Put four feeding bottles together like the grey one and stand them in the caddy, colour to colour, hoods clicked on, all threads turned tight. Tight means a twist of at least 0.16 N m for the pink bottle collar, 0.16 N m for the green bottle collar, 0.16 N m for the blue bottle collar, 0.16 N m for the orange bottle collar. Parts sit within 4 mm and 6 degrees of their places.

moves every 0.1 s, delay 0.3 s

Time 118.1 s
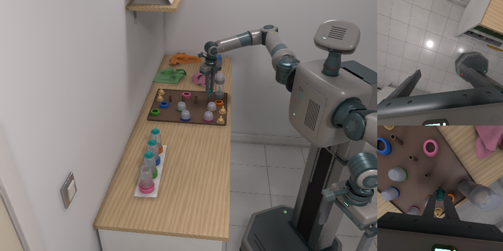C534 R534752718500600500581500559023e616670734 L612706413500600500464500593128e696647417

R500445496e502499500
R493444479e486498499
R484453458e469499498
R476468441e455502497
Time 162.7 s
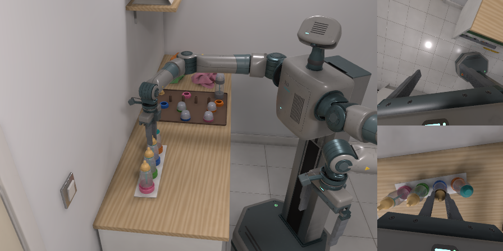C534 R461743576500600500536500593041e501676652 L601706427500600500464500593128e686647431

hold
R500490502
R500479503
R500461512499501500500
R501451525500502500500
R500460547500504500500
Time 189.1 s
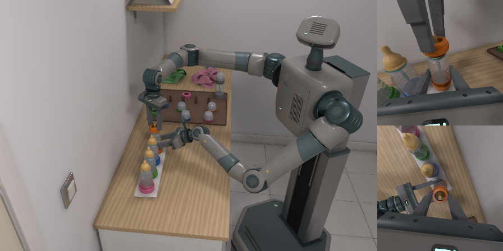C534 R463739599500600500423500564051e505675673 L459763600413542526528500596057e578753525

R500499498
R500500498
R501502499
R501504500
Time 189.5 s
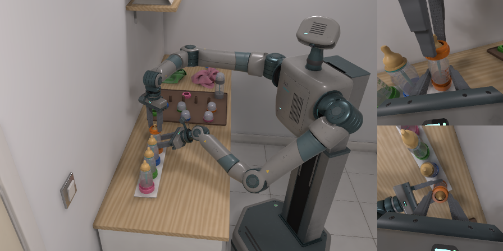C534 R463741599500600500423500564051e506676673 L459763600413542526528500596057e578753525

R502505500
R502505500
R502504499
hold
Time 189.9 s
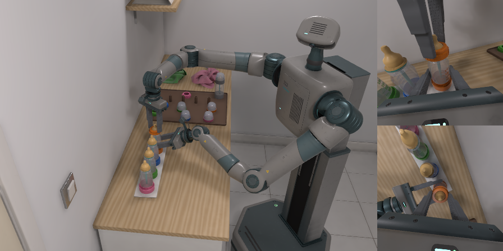C534 R463742599500600500423500564051e505676672 L459763600413542526528500596057e578753525

hold
R502500499500521500500
R502500500500543500500
R502500500500559500500
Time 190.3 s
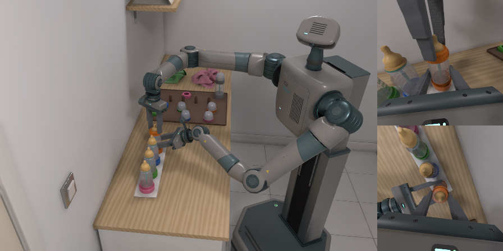C534 R463743599500600500423500564051e505677673 L459763600413542526528500596057e578753525

R501500500500563500500e499501497
R501500499500564500500
R501500499500565500500
R502500500500565500500
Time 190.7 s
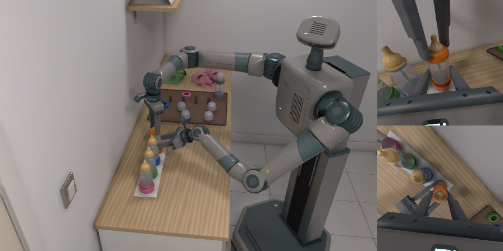C534 R463743599500600500461500592051e506678673 L459763600413542526529500596057e578753525

R501500500500565500500
R501500500500565500500
R501500500500565500500e499501497
R502500500500565500500
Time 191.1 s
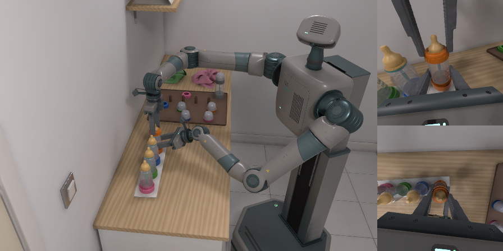C534 R463743599500600500536500593051e506678672 L459763600413542526529500596057e578753525

R502500500500564500500
R502500500500564500500
R501501500500564500500
R502501500500565499500e499502497
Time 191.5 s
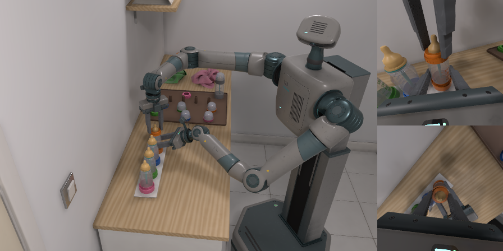C534 R463743599500600500591501542051e506678672 L459763600413542526529500596057e578752525

R502501500500565499500
R502500500500565500500
R502500500500564500500
R502500500500564500500
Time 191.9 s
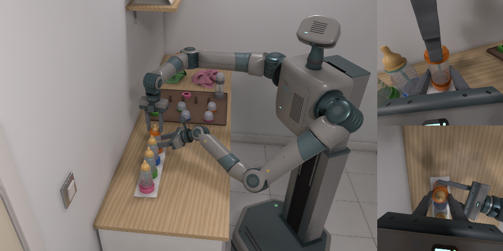C534 R462743599500600500594500467051e506679672 L459763600413542526529500596057e578752525

R502500500500564499500
R502500500500565499500e499501497
R502500500500565500500
R502500500500565500500
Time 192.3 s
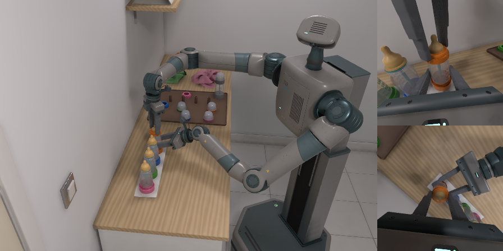C534 R462744599499600500545500411051e506679672 L459763600413542526529500596057e578753525

R502500500500564500500
R502501500500564500500
R502501500500564500500
R502500499500565500500e499500497
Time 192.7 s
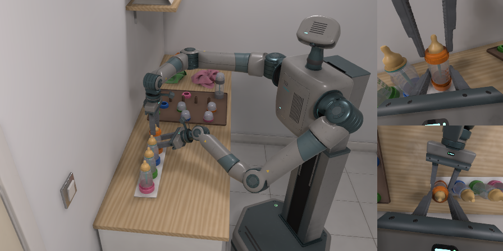C534 R462744599499600500470500405051e506680672 L459763600413542526529500596057e578753525

R502500499500565500500
R502500499500565500500
R502500499500561500500
R502500500500543500500
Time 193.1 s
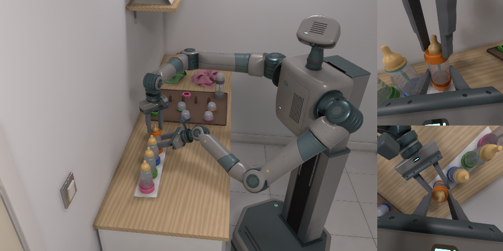C534 R462744599500600500412500452051e506680672 L459763600413542526529500596057e578753525

hold
hold
R502500499500502500500
hold
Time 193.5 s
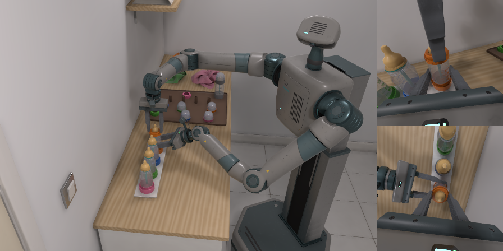C534 R463744599500600500401500514051e505681672 L459763600413542526529500596057e578753525

hold
hold
R501499500500500500500
hold
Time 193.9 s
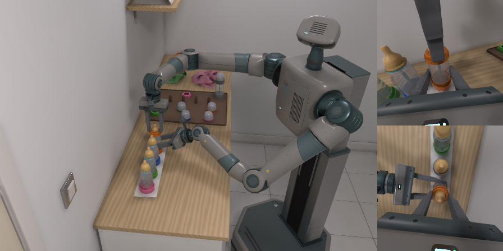C534 R463744599500600500402500518051e506681672 L459763600413542526529500596057e578753525

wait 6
R502500499500479500517
R502500499500459500500
R502501499500443500500
R501500499500439500500
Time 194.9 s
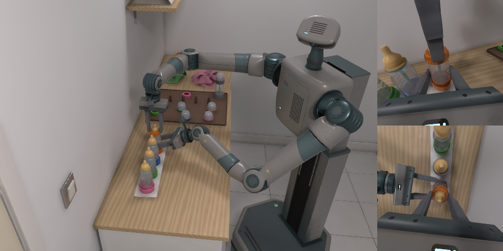C534 R463744599500600500402500518051e506681672 L459763600413542526529500596057e578753525

R501500499500437500500
R501500499500436500500
R501500499500436501500
R502500500500436501500
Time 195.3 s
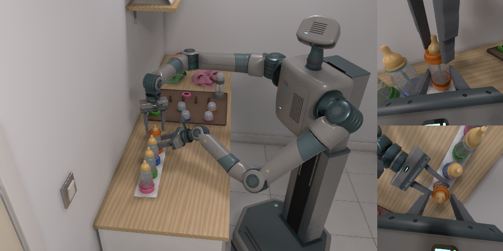C534 R463744599500600500407500463068e506681672 L459763600413542526529500596057e578753525

R502500500500436500500
R502500500500436500500e499497498
R501501499500437500500
R501500499500437500500
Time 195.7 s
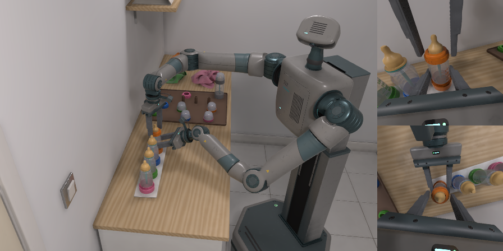C534 R463745599500600500458500409068e506681672 L459763600413542526529500596057e578753525

R501500499500437500500
R501500499500436500500
R501500499500436500500
R501500500500436500500
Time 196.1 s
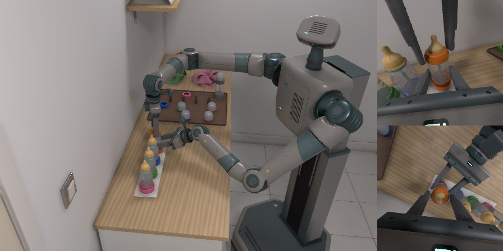C534 R463746599500600500532500405068e506680672 L459763600413542526529500596057e578753525

R502500500500436500500
R502501500500436500500
R502501499500436500500e499496498
R501500499500439500500
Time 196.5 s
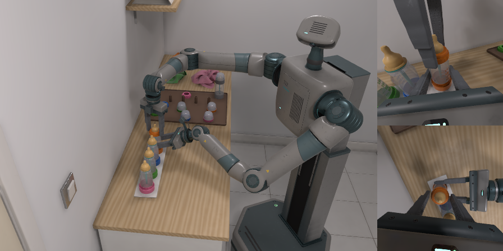C534 R463746599500600500589500454068e505680672 L459763600413542526529500596057e578753525

R501499499500456500500
R501499500500476500500
hold
R501499500500498500486
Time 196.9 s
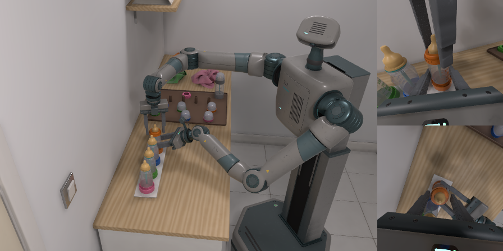C534 R463747599500600500596500527068e505679672 L459763600413542526529500596057e578753525

hold
hold
hold
R502499499500503500496
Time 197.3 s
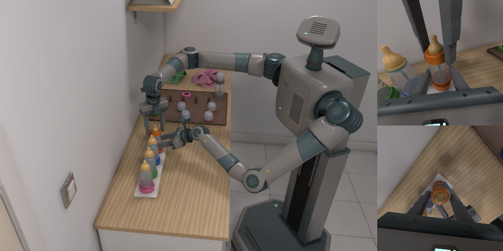C534 R462747599500600500588500547057e506679672 L459763600413542526529500596057e578753525

R502499499500519500500
R502499499500539500500
R502499499500554500500
R502499499500561500500
R502499500500563500500
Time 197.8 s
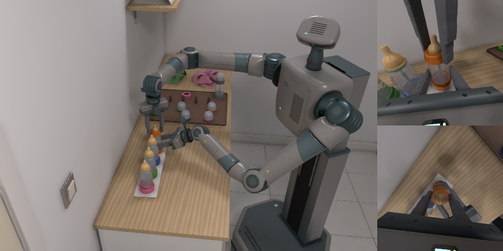C534 R463747599500600500591500542057e506679672 L459763600413542526529500596057e578753525

R502499500500563500500
R501499500500563500500
R501499500500563500500
R501499500500563500500
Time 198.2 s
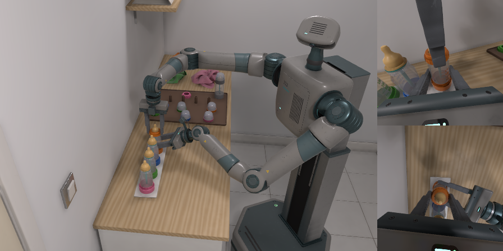C534 R463747599500600500597500476057e506680672 L459763600413542526529500596057e578753525

R501499500501563500500
R501499500501563500500e499501496
R501499500501563500500
R502499500501563500500
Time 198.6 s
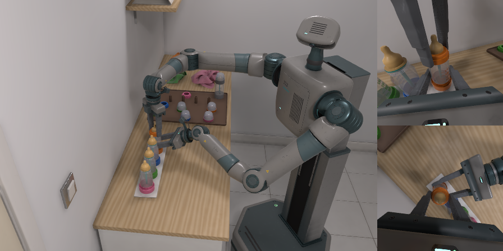C534 R463747599500600500554500416057e506681672 L459763600413542526529500596057e578753525

R502499500501563500500
R502499500501563500500
R502499500501563500500e499500497 L501499499
R502499500501563500500
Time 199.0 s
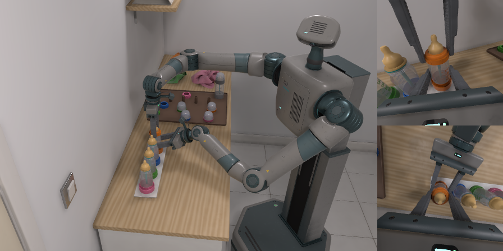C534 R463747599500600500482500402057e506681672 L459763600413542526529500596057e578752525

R502499500500562500500
R502499500500555500500
R502499500500544499500
R502499500500528499500
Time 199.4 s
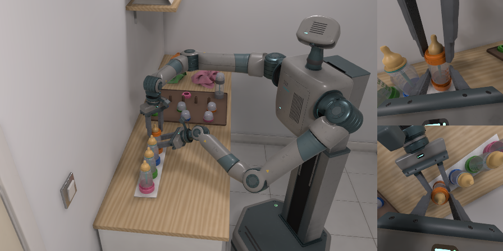C534 R463747599499600500420499440057e506682672 L459763600413542526529500596057e578753525

hold
hold
R502499500501502500500
hold
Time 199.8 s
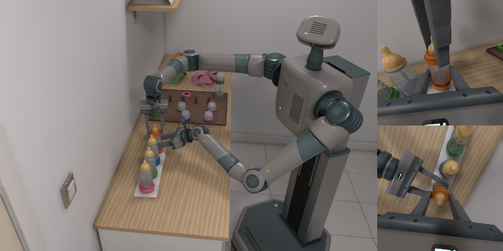C534 R463747599499600500400499491057e506683673 L459763600413542526529500596057e577753525

hold
hold
R502499500500501499516 L501499499500499500519
hold
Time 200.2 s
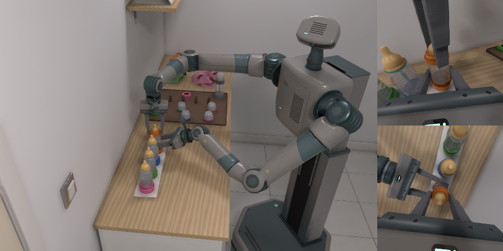C534 R463747599499600500400499495057e506683672 L459763600413542527529500596057e577753524

hold
L501498500
hold
hold
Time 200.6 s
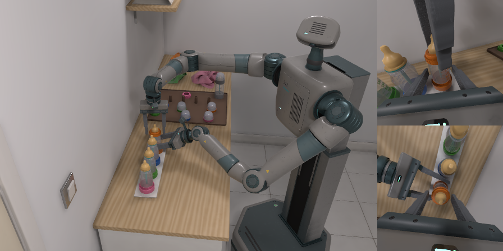C534 R463747599500600500400500496073e506683672 L459763600413542526529500596076e578753524

hold
hold
L502498500
hold
hold
L501498500
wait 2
R501490499 L504498499
R501479500500498500500 L508499497
R501461503500492500500 L516499495
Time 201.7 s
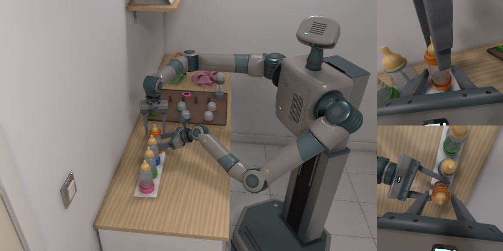C534 R463747599500600500400500496073e506683672 L459763600413542526529500596076e578753525

R502451511500484500500 L523499492
R503462533500473500500 L528498491
R504483555500464500500 L531499490
R504502572500458500500 L532499490
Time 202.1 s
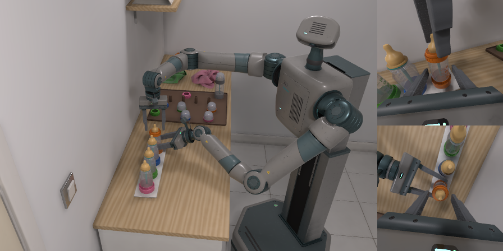C534 R462739600500600500400500491073e506680672 L462763599413542526529500596076e579754524

R503511577500456500500 L531499489
R503514577501455500500e530503554 L525499483e515507479
R504515576501455500500 L518499476
R504515576501455500500 L510499470
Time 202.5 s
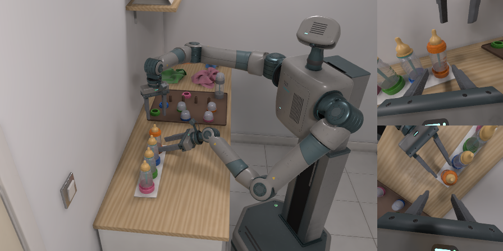C534 R463733618500600500413500451073e510676685 L472763596413542526529500596076e585759520

R504516576500455500500 L505499468
R503516577500455500500 L501499467
R503516578500455500500 L500499466
R503516577501455501500 L500499467
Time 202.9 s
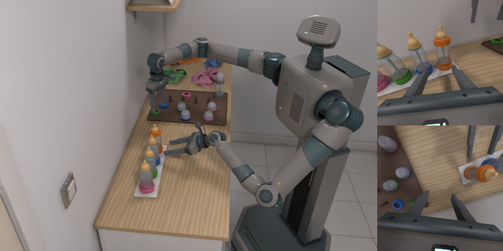C534 R464739645500600500450500413073e521678704 L478763588413542526529500596076e590761512

R504516576501455501500 L501499471
R504518575501455501500 L501499477
R504519576500455500500 L501499484
R503522573500455500500 L500498491
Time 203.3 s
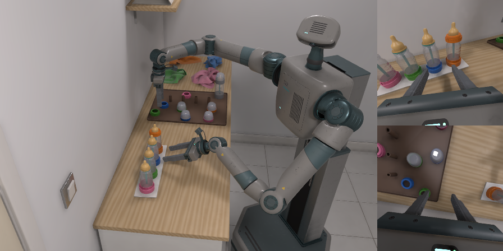C534 R464745672500600500501500400073e533679718 L478763577413542526529500596076e593761502

R503524568501457500500
R503523551501463501500 L501499499
R502519533501471501500
R502511516501482500500
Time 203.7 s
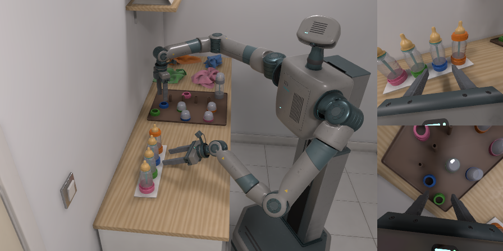C534 R465753697500600499552499415073e544679726 L478762571413542526529500596076e594760497

hold
hold
R501499499
hold
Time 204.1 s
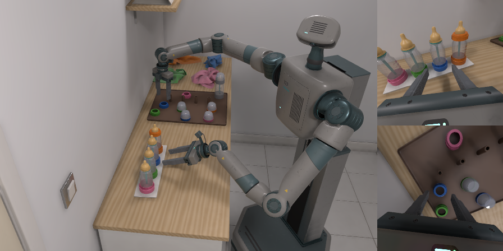C534 R465759709500600500576500435073e547680729 L478763571413542526529500596076e594760497

hold
R501507499 L491499502
R501515499 L480499506e482490508
R501528499 L464499511
R501536499499500501500e495506496 L454499514
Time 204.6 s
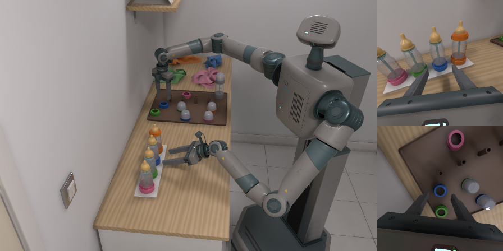C534 R465759709500600500577500436073e547680729 L477763572413542526529500596076e594760497

R501534500 L456499513
R501525500 L464498510
R502513499 L479498506
hold
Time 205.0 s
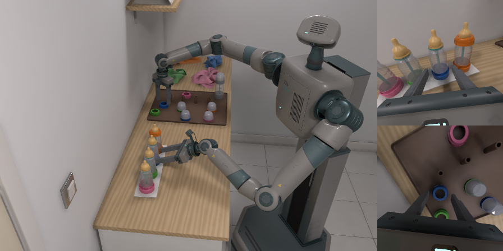C534 R465769709500600500577500436073e546682728 L465763575413542526529500596076e587756502

hold
R501498499500500500481
hold
hold
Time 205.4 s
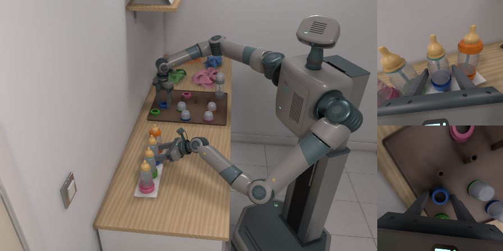C534 R465775709500600500577500436073e545683727 L457763578413542526529500596076e580752507

hold
hold
hold
hold
hold
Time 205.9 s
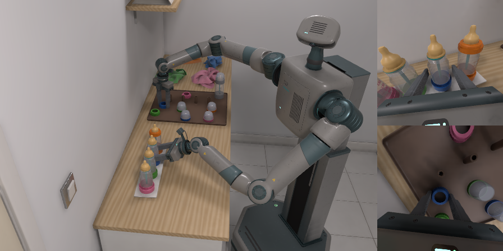C534 R465775709500600500577500436056e545683727 L457763578413542526529500596076e580752507

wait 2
R501488499501492500500 L501498499500500500492
R501477495501484500500 L501498499500500500489
R501464478500473500500
R501458459500464500500 L502499499500500500497
R500456442500458500500
R499459432500456500500 L501499499501500500496
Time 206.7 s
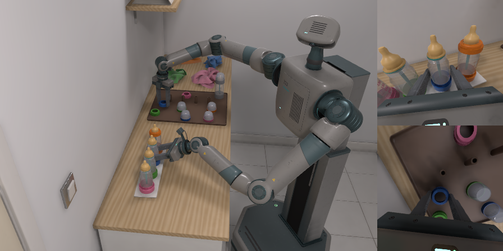C534 R464770708500600500584500445056e545682727 L457763577413542526529500596065e580752507

R499464426500456500500 L501499500
R499467424500457500500 L501499500500500500494
R499470423500457500500e467496471
R499471422500457500500e465494467
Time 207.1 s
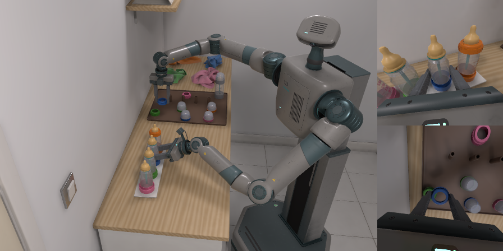C534 R464756688499600500600501491056e542680725 L457763577413542526529500596059e580752507

R499472422500456500500
R500472421500456499500
R499472421500456500500
R499473421500456500500
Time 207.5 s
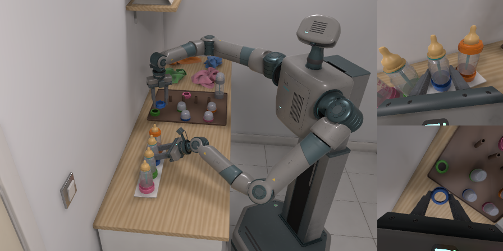C534 R464746662499600500591501542056e532679717 L457763577413542526529500596058e580751507

R499473422500457500500
R499473422500457500500e465489444
R499473422500457500500e469486441
R500475421500456500500
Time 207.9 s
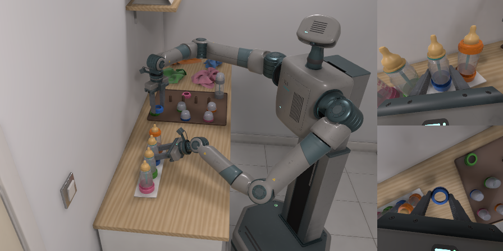C534 R463737635500600500557500582056e520677702 L457763577413542526529500596058e580751507

R500478420500456500500
R500482420500456500500
R499491421500456501500
R499500427500458501500
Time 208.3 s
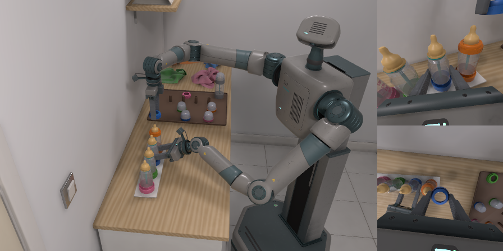C534 R462729608500600500508500600056e509673682 L457763577413542526529500596058e580752507

R500511446499464501500
R501517468499472500500
R501514487499483501500
R501507495500492501500
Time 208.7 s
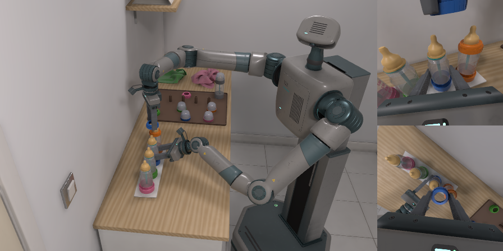C534 R462726582500600500458500591056e502671658 L457763577413542526529500596058e580752507

hold
hold
R501499499500500500500
R501499500
